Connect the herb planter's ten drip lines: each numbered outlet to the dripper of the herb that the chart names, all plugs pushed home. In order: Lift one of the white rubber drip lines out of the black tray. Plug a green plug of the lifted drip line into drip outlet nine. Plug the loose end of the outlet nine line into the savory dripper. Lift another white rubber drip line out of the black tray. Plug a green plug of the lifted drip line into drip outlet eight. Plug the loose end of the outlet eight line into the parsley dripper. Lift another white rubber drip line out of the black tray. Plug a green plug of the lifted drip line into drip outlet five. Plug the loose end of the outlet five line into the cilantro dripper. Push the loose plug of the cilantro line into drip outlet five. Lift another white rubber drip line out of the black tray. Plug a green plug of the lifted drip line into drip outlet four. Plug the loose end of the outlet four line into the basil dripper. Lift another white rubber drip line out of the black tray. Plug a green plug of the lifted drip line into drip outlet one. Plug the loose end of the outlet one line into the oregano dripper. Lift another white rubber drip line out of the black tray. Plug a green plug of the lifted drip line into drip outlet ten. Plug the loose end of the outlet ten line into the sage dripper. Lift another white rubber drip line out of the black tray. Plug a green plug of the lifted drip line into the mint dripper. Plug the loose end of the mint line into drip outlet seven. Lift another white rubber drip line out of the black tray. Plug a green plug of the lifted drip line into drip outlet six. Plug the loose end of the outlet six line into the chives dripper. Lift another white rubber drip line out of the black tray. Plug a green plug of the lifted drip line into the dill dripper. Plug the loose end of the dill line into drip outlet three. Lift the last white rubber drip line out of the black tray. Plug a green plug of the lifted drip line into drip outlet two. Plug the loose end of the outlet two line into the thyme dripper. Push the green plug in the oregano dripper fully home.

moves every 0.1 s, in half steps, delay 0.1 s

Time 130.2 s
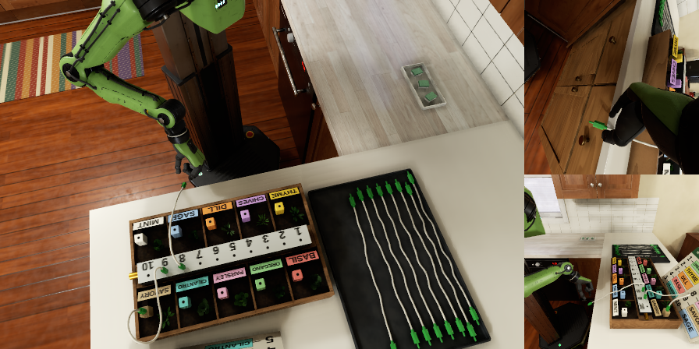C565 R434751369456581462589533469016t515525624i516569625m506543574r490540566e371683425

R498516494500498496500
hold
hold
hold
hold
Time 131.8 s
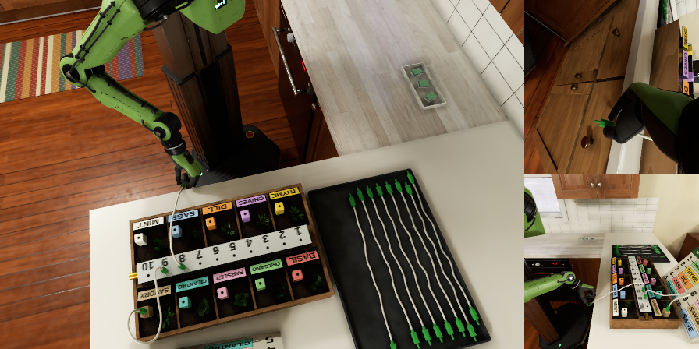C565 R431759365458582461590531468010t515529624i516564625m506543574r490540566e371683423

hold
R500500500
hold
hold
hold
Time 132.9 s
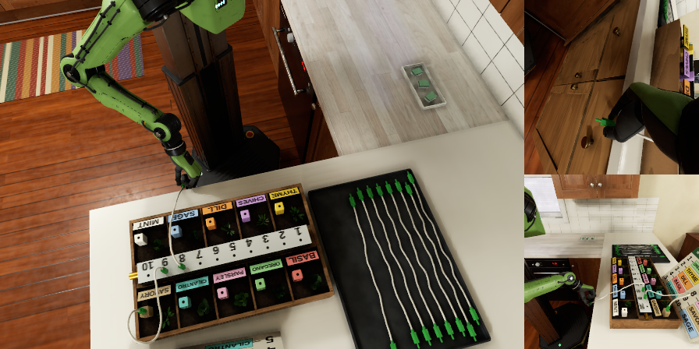C565 R431759364458582461590531468004t515533624i515561625m506543574r490540566e371683423

Rt500501500i500498500
Rt500504498i501495498m500500499r500500499
R500496502t501509497i502491497m500500497r500500497
R504474510500500498500t502515494i503486494
R510450520502498494500t502518494i503483494m500500497r500500497
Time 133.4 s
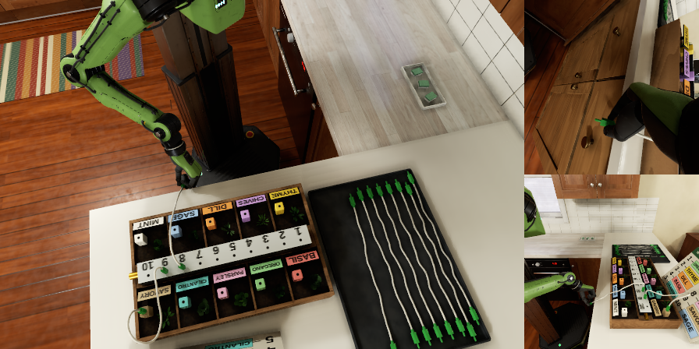C565 R431758365458582461590531468001t515534624i516558625m506543572r490540564e370682423

R533438525502494484500m500500497r500500497
R557436529499492476500i502483493m500500497
R575442522497490470500m500500497r500500497
R582446510493490466500m500500497r500501497
R582450496489490466500
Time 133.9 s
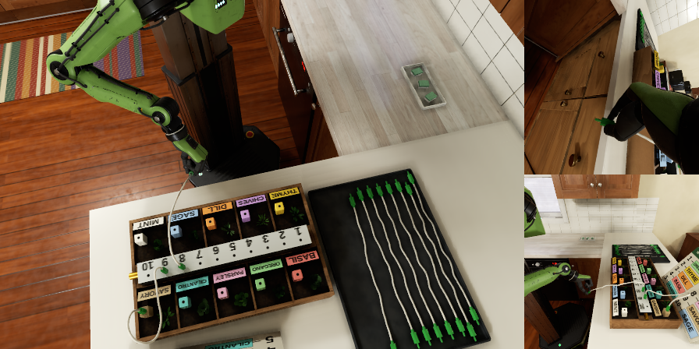C565 R445743370477587457596512474000t515535624i516558625m506544568r490540560e367678421

R580448486487490466500m500500497r500501497
R575446476485488466500
R571440468483488468500m500500497r500501498
R567436460483488472500
R561432453481488476500
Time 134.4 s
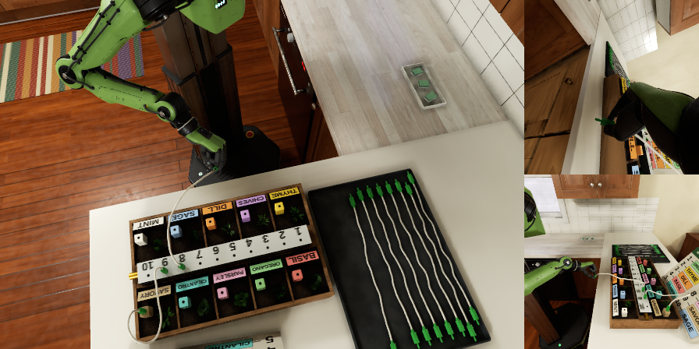C565 R466728364507583445597481484000t515535624i516557625m506544564r490542556e371682417

R555432445482490480500m500501499r500501499
R549432441482492482500
R540434433482494486500
R534436425482498490500
R524446415482506494500
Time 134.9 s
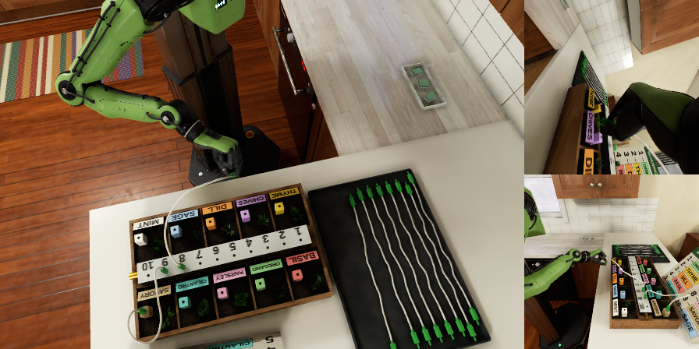C565 R479710348524571434594465496001t515535624i516558625m506545563r490543555e375680399

R516458408484514496500
R506474400486522500500
R498488398488528502500
R492504396492530506500
R490516396496532508500
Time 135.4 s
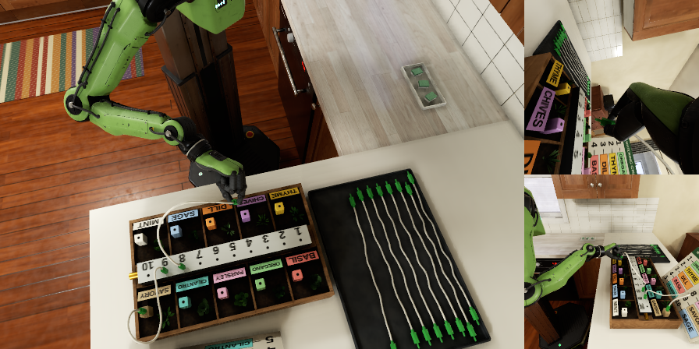C565 R479701322512562422592464485001t515535624i516558625m506545563r490543555e386687391

R488522396500534512500
R488524396502532514500
R488518396502528516500
R486514394504526518500
R484514394506524518500
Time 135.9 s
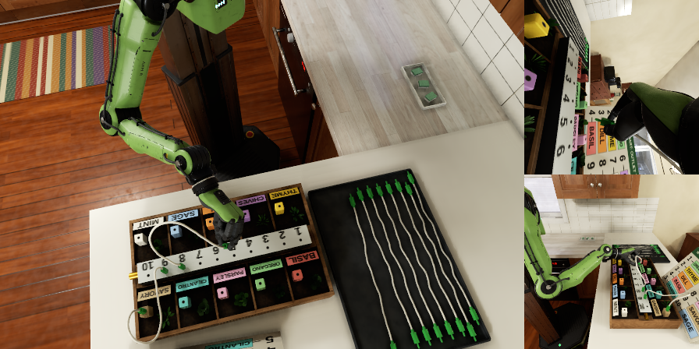C565 R474707295483562424588474459001t515535624i516558625m506545563r490543555e406696384

R484520400506520516500
R484532420506512512500
R489542444504506508500
R493542470504502506500
R496534488502500502500
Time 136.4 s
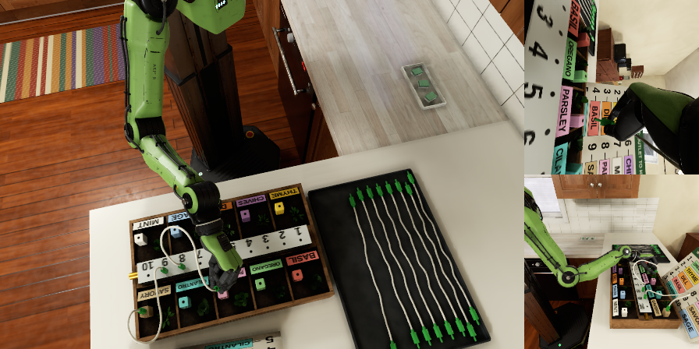C565 R470715274467564430584486447001t515535624i516558625m506545563r490543555e420695376

R498520498
hold
hold
hold
hold
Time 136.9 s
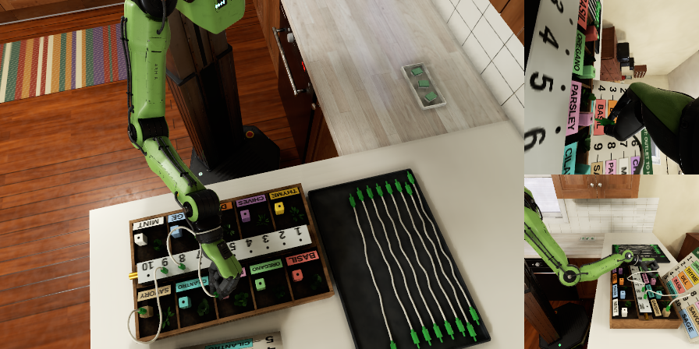C565 R469718273467564431584487447001t515535624i516558625m506545563r490543555e420695376

hold
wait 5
R500502500
R500506500500500500500
R502508500
R502508500
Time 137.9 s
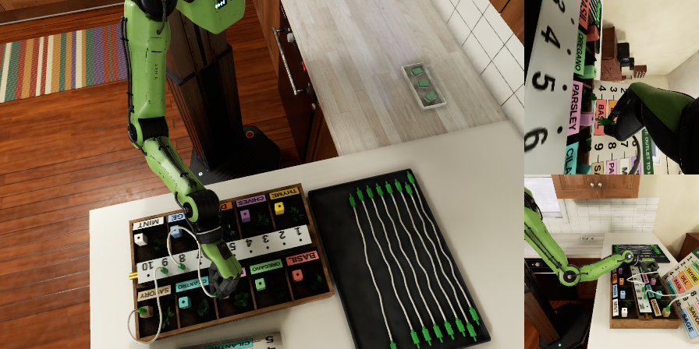C565 R469719273467564431584487448001t515535624i516558625m506545563r490543555e421695376

R502506500500500500500
R500506502
R500506502
R502506502500500500500
hold
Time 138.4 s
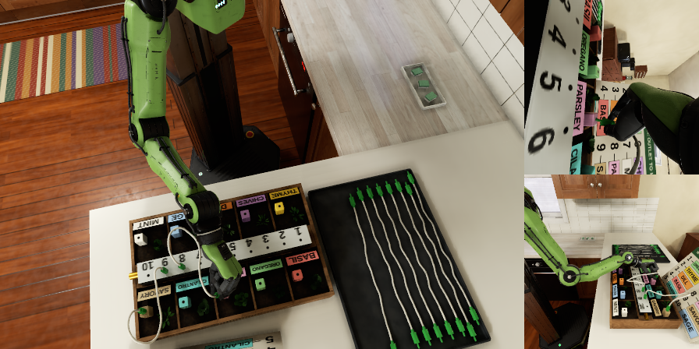C565 R470721273467564431584487448001t515535624i516558625m506545563r490543555e421696377

hold
hold
Rt503514495i502486495
R500502502500498500500t503512496i502488496
R502502504500498502500t503511497i502490497
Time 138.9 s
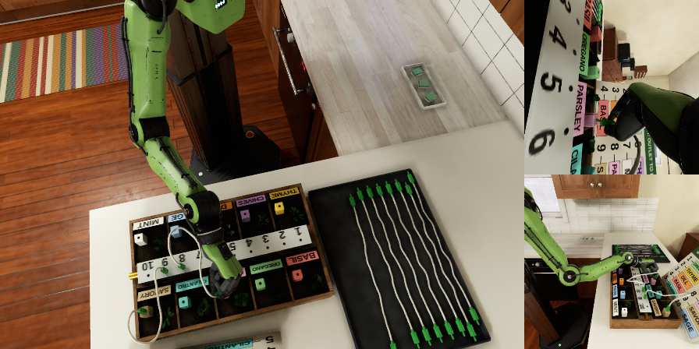C565 R470721273467564431585487448001t515535624i516558625m506545563r490543555e421696377

R502502504t503510497
R506502506502500504500t503509498i502491497
R506504506504500504500t502508498i501491497
R508502506506504502500
R508502506510508500500
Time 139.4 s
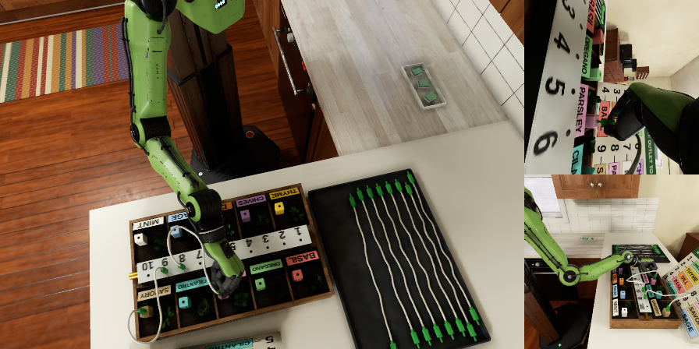C565 R471721275466565432585490448001t515535624i516558625m506545563r490543555e422696377

R506500502516514494500t503508497i501492497
R504500498516520490500
R502500496512514492500
Rt501508498
hold
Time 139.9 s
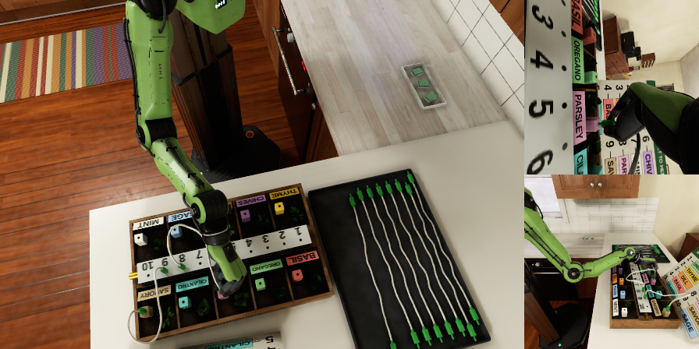C565 R471721275463573443578491438002t515534624i516558625m506545563r490543555e427695374

hold
R500502500
hold
hold
R498504500t502516495i503485495m500500501r500500502
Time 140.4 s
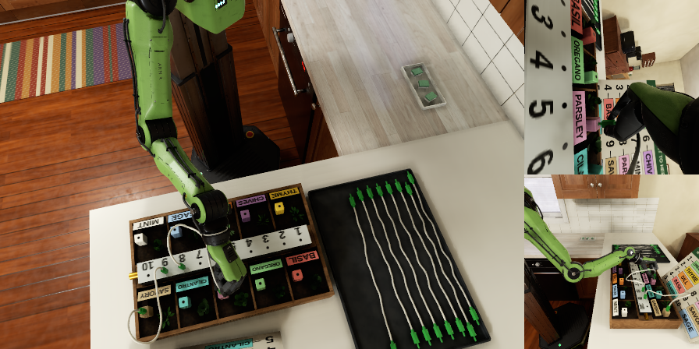C565 R471721275463573443578491438002t515534624i516558625m506545563r490543555e427695375

R498508498t503526490i504476489
R498510498t504529487i505472486r500500501
R498514500t505529487i505471485
R496518500t505528487m500500499r500500499
R494520500i505470485
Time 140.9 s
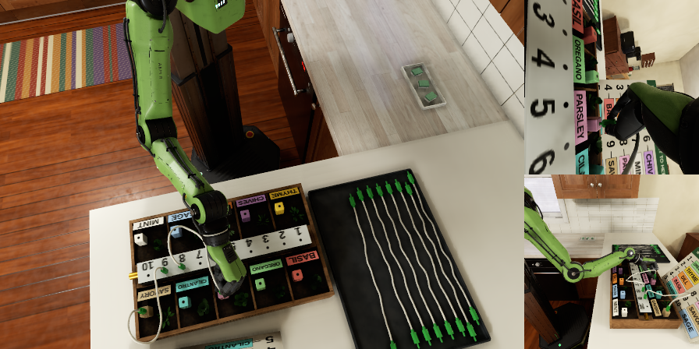C565 R471722275463573443578491438000t513537624i516558625m506545564r490543557e426695375

hold
hold
hold
hold
R496514500
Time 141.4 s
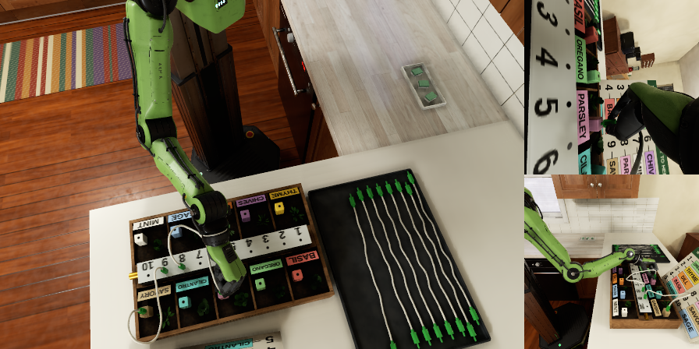C565 R471723275463573442578490438000t512537623i516558625m506545563r490543556e426695375

hold
hold
R494512500
R494512502
R492518502
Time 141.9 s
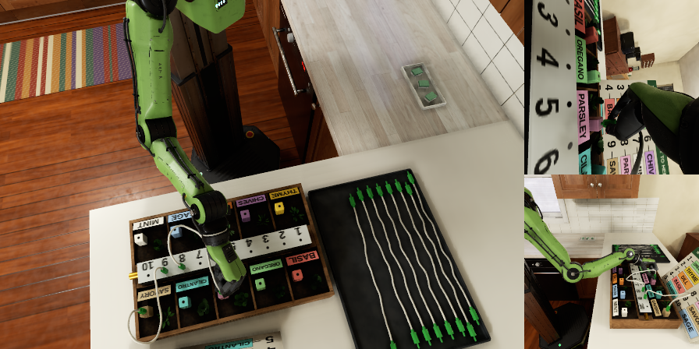C565 R471723275463573442578490438000t512537623i516559625m506545563r490543556e426695375

R492522502502500500500
R490526502
R490528500
R490528500
R492524500
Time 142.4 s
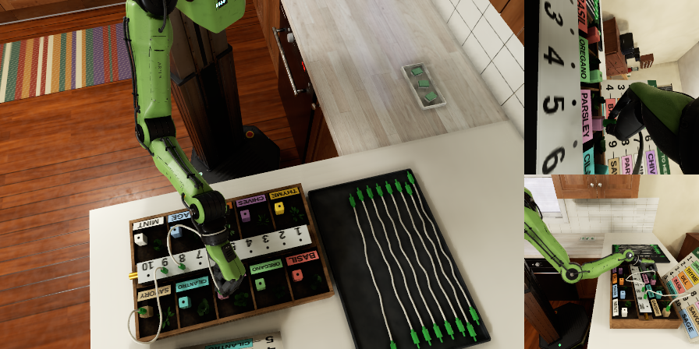C565 R471724275465573442578489439000t512538623i516559626m506545563r490543556e425696376

R492522500
R494520500
R498508500
R500496500
R500496500
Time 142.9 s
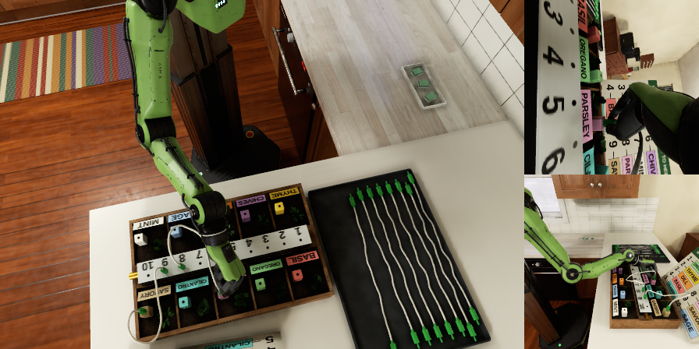C565 R471724275464573443578490438000t513537623i516559625m506545563r490543556e426696375

R500496502
hold
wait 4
Rt505525489i506472487m500500501
Rt503511495i502486494m500498503r500498504
Rt502494500i500503499m500500506r500497507
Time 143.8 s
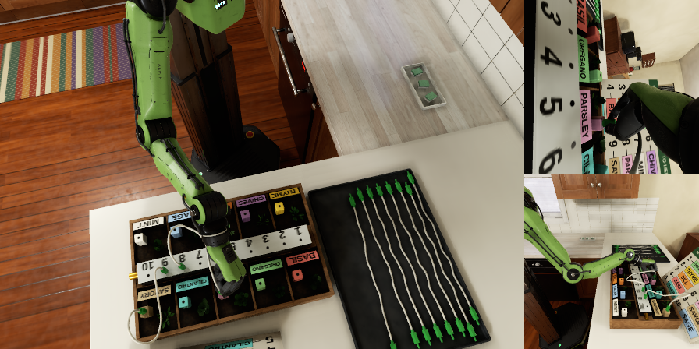C565 R471724275463574443578491438000t513537623i516559625m507544564r490543557e426696375

Rt501488501i499509500m500499506r500499506
Rt502487501i499511500m500500505r500499506
R500496502500500500500t501491501m500500502r500500504
Rt500497500i500503500m500500502
R500500498m500500502
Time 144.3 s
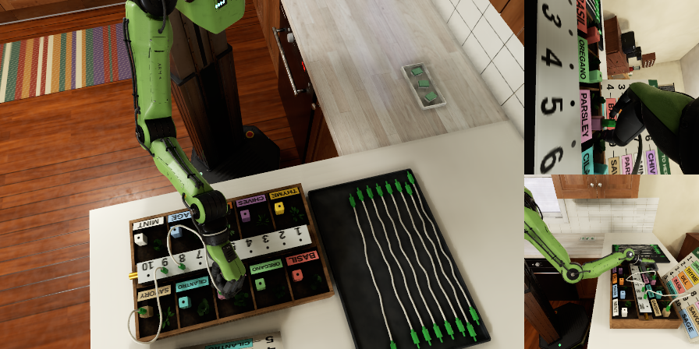C565 R471723276463574443578491438017t515524624i515570625m507544570r490540565e426696375

Rt500501500i500499500r500500501
Ri500499500m500500502
R504490508m500500502
R512474520
R513460540
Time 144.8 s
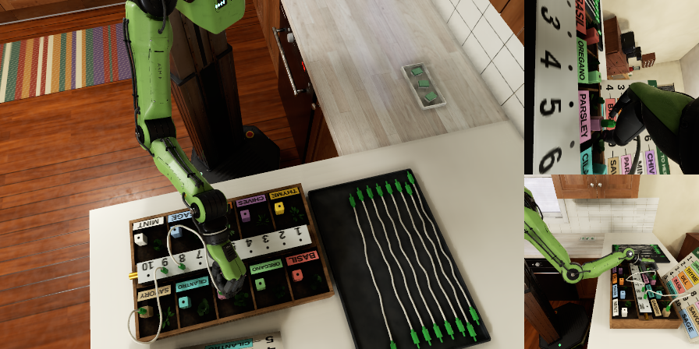C565 R472721277463574443578491438016t515525624i515569625m507543573r490540566e425696376

R509452562502500500500
R498454582502500500500
R486464596
R478474603502498500500
R478478603504498500500
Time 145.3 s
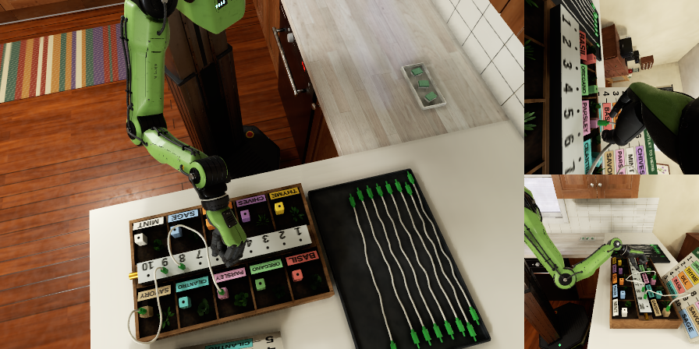C565 R471711299465574443579491439016t515525624i515569625m507543574r490540566e414698383

R478480605504498500500
R478480605506498500500
R478482601506498500500
R480482592506498500500
R484486576506500500500
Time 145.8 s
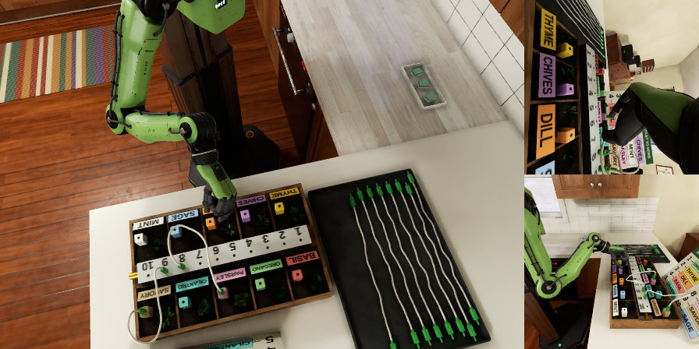C565 R466705325467577445580493441016t515525624i515569625m507543574r490540566e400697391

R487490558506500500500
R491494538
hold
R500500504
hold
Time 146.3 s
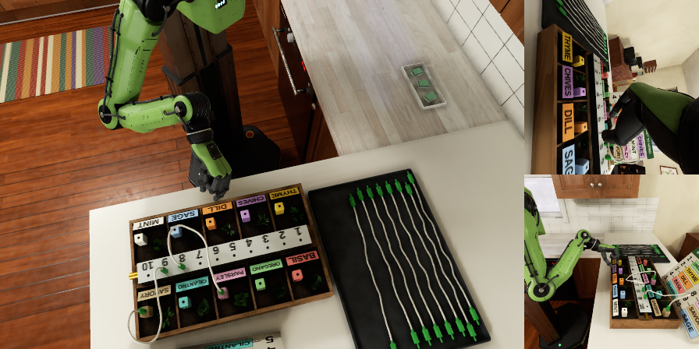C565 R464703334467578447580494441016t515525624i515569625m507543574r490540566e397697394

hold
hold
hold
B500500506
B500500516
B500500529
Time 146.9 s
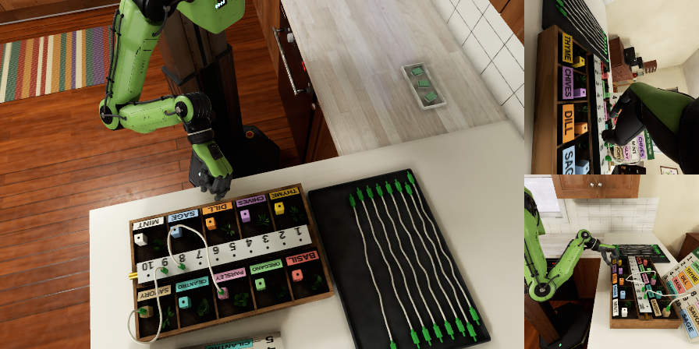C565 R466704334468578447581494442016t515525624i515569625m507543574r490540566e399697393

B500500540
R504500500 B500500550
B500500559
B500500566
R502500502 B500500572
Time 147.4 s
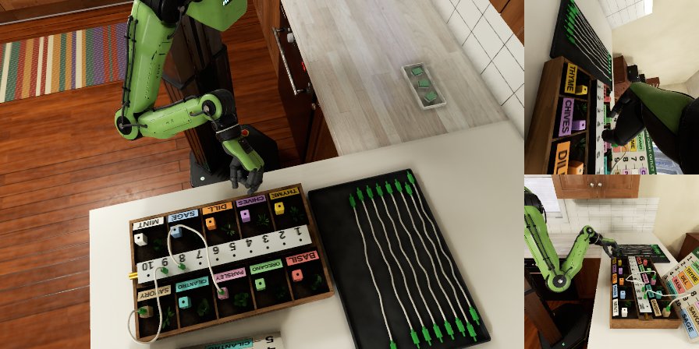C565 R492704338479578442591494459016t515525624i515569625m507543574r490540566e414697384

R502500502500498500500 B500500577
B500500580
R500500502500500500500 B500500581
B500500580
B500500577
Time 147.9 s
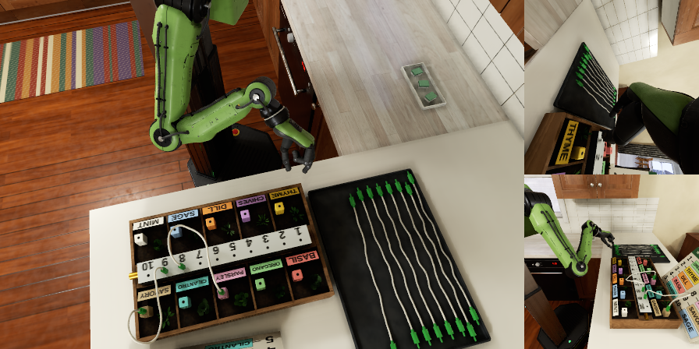C565 R528704354496578438599494487016t515525624i515569625m507543574r490540566e440697376

B500500573
B500500567
B500500559
B500500550
B500500540
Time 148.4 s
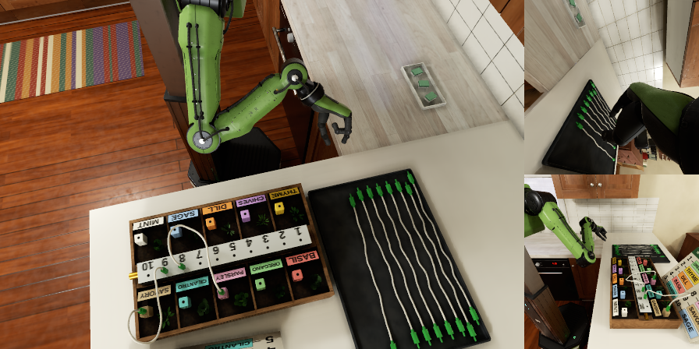C565 R552704374511578439599494510016t515525624i515569625m507543574r490540566e463697375

R498500498 B500500529
B500500517
R498500498
hold
hold
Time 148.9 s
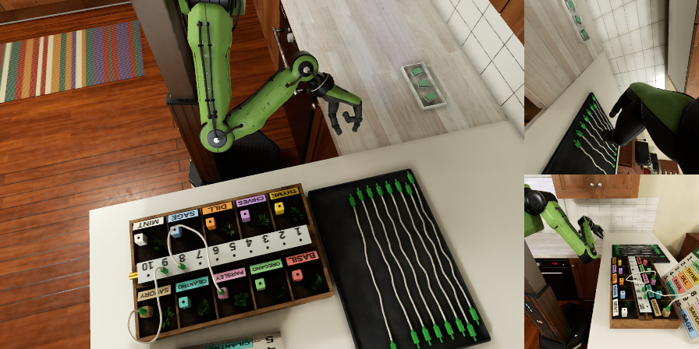C565 R557704380514578439599494516016t515525624i515569625m507543574r490540566e468697375

hold
hold
R510524480498502502500t500504500i500496500
R519548456496504504500
R523566437496504504500t500504500i500495500
R524572429496504504500t500504500i500495500
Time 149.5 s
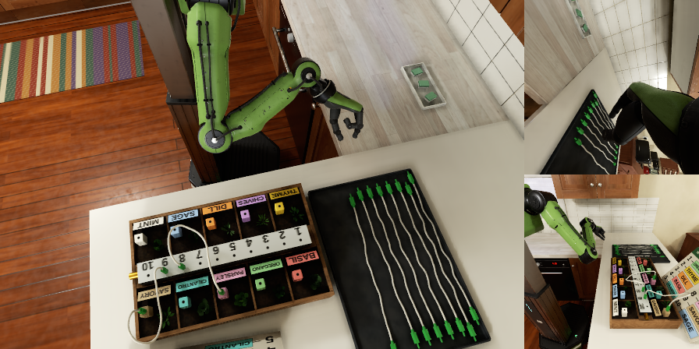C565 R560710374512578438599496514011t515528624i515566625m507543574r490540566e466694372

R522576425t500506498i501493498r500500499
R522576427498502502500t500502500i500498500r500499500
R518574424498502500500t500507498i501493498r500500499
R518570422500500496500t501514495i502485495m500500497r500500497
R514566422500500494500t500501500i500499500m499500500r500501500
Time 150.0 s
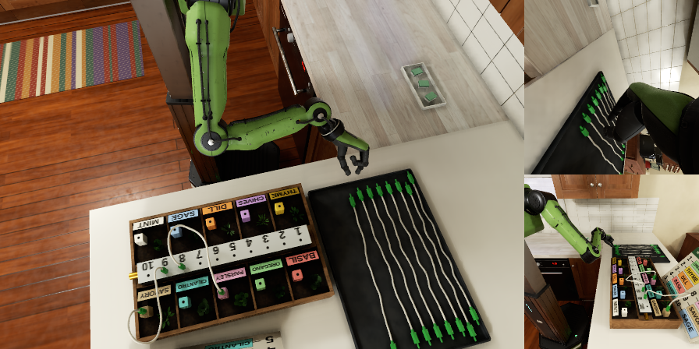C565 R565730354508576436599499511001t515535623i516558624m507543574r490540566e465692369

R510560428t501505499i501496499m500500499r500500499
R507552450500500496500t499492503i498510503m500500502r500500502
R503544474502500498500i499507502
R502524490
hold
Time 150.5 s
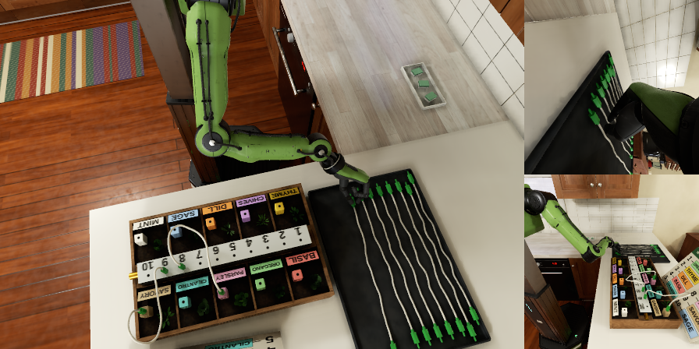C565 R567744340510577437599496511003t515534624i516560625m507543574r490540566e466692369

R500500500
hold
hold
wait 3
R502512498502500500500
R504524494502502500500
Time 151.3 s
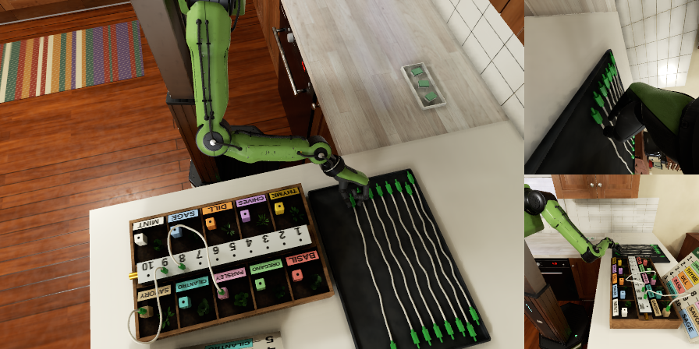C565 R567746340511577437599496511005t515532624i516561625m507543574r490540566e466693370

R504528496502502502500
R502524498
hold
hold
R500504500t502499500
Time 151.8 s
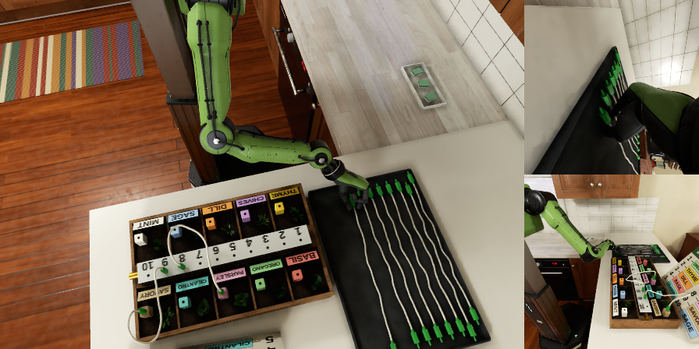C565 R568750339510578438599496511005t513532624i516561625m507543574r490540566e468695372

hold
Rt502504500i500497500
Ri501496500
R498502500
Rt502505500i501494500
R498502498t501504500
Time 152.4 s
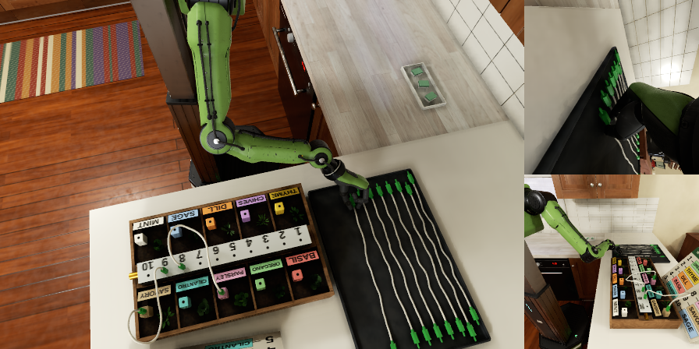C565 R568750340510578438599496511000t514536624i516558626m507543574r490540566e468695372

Rt501504500i501494500
Rt501500500
Rt501505498i501492497m500500499r500500499
Rt501511497i502487496m500500497r500500497
R498500500t501513496i502486495
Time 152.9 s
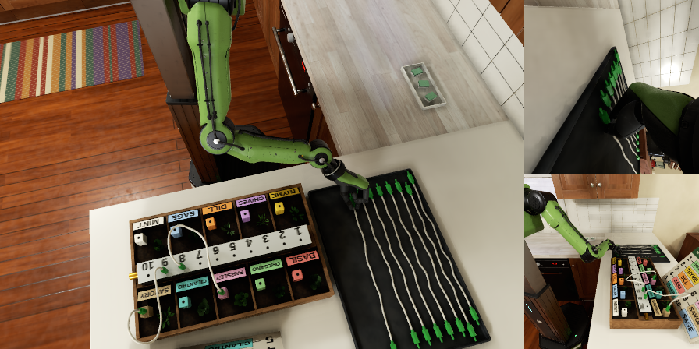C565 R568750339510578438599496510000t515537624i516555626m507543573r490540565e468695372

R498480502m500500497r500500497
R498460508498502498500t501511497i502488496m500500497r500500497
R487458532500500500500t501507498i501492497m500500497
R473470561504498502500t501506498i501493497m500500497r500500497
R464482577506496504500m500500497r500501498
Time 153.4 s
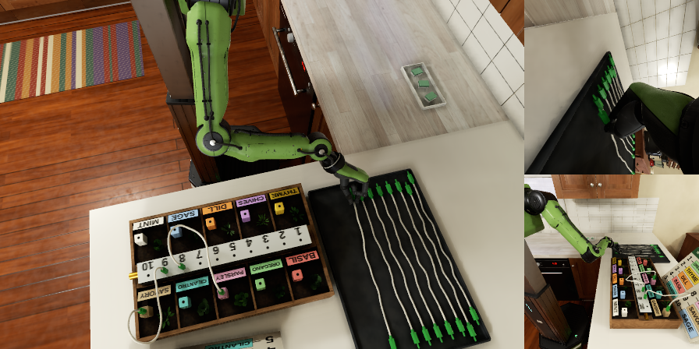C565 R565742346509578438599496511000t515538625i516555626m507544568r490540560e464692370

R462490581508496506500t501508498i502491497m500501498
R460498581508496506500t501509497i502490497m500501498r500501499
R460502581510496508500t501510497i502489497m500501498r500501498
R460504581510494506500t501511497i502488496m500500498
R462506581510494506500t501512496i502487495m500500498r500501498
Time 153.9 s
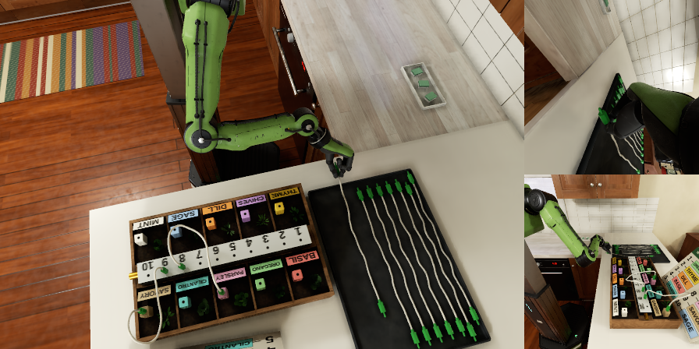C565 R555741367508583446599500515000t515538625i517554626m507545565r490542558e455695375

R460510579510492506500t501511497i502488496m500500498
R462514579512492506500t500508498i500492497m500500499
R462522579512492506500t500506498i500493498m500500501r500500501
R462530577512492504500t500507498i500492498m500500503r500499502
R464540571512490502500
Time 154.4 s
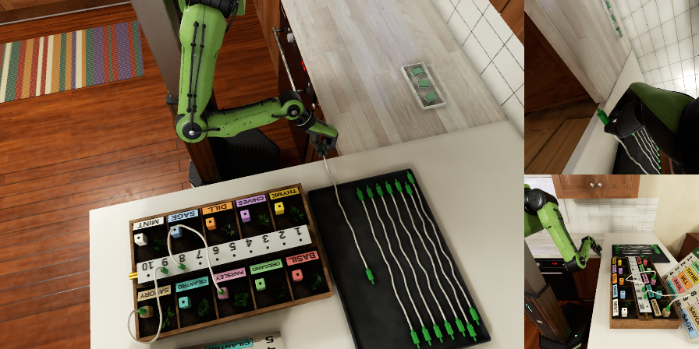C565 R545746388508589455597503522000t515538625i516554626m507545565r490542557e447701389

R467544565510490500500r500499502
R473542555508492500500
R479532542508494500500
R487520526
hold
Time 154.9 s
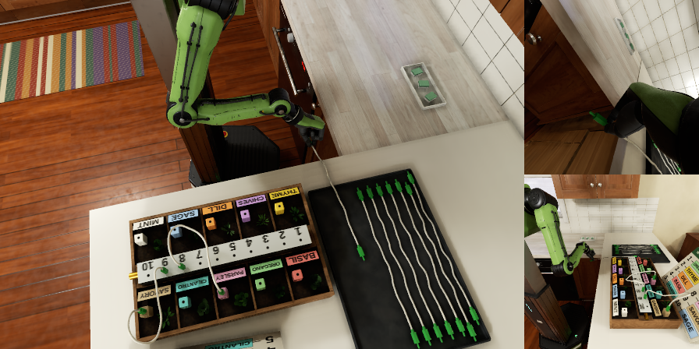C565 R539755400511592462596501529000t514538625i516553626m507545566r490541559e439704402

hold
hold
Rt501506498i501494498m500499502r500500501
Rt501499499i500503499m500499504r500499503
Rt501490500i499514501m500499507r500499505
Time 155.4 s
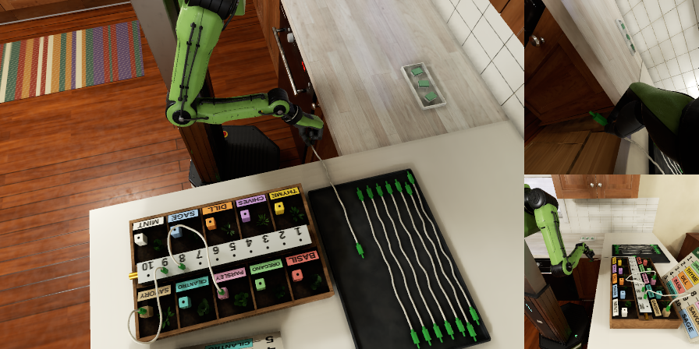C565 R539755401511592462596501529000t515537625i516554626m507544568r490541560e439704402

Rt501488500i499515500r500499505
Rt500489500i499512499m500499503r500500504
Rm500500502
Rr500500501
Ri500501500
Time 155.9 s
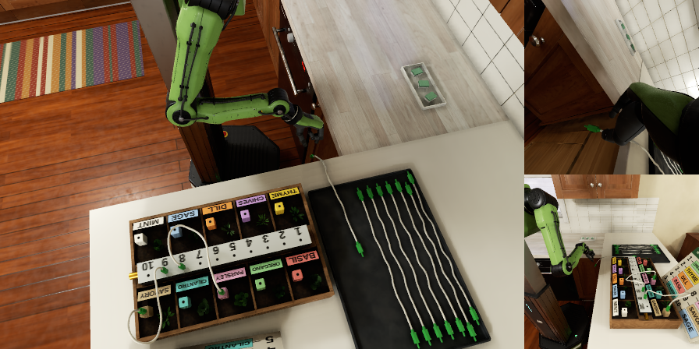C565 R539755401511592462596501529015t515525624i515568625m507543574r490540566e439704402

hold
hold
R504504498502504504500
R510512494504512510500
R516518492506518514500
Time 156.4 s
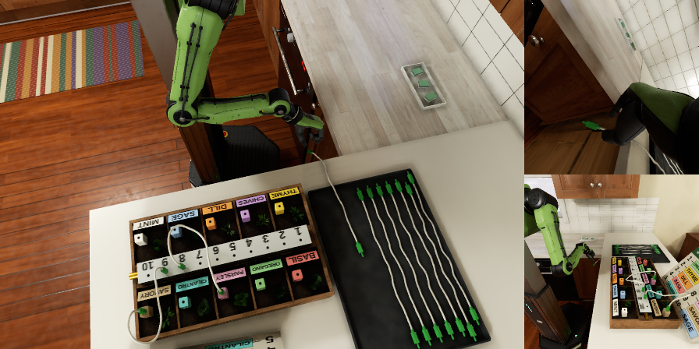C565 R540756400506593463597503525016t515525624i515569625m507543574r490540566e442705403

R520522492506522518500
R520520494508524522500
R520516496508524522500
R518510498508522520500
R516506502506520518500
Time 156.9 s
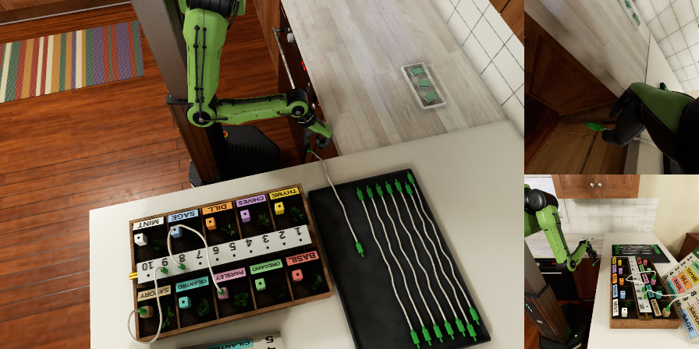C565 R544761399483594471598520506016t515525624i515569625m507543574r490540566e456710405

R512504502506518514500
R510500502504514510500
R506500502502508508500
hold
hold
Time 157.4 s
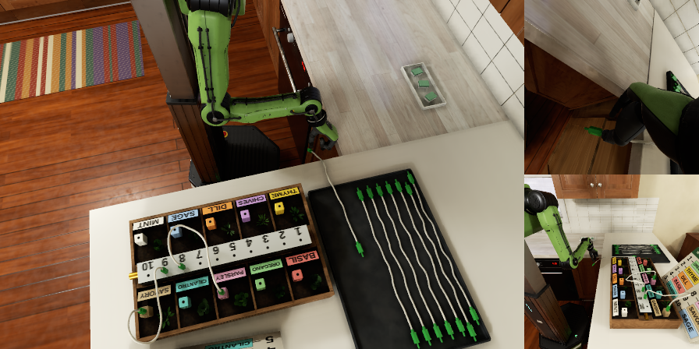C565 R546761399472593477596528496016t515525624i515569625m507543574r490540566e463711407

hold
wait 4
R488506504502502500500
R478512508504504502500
R478518506504504502500
R484522500
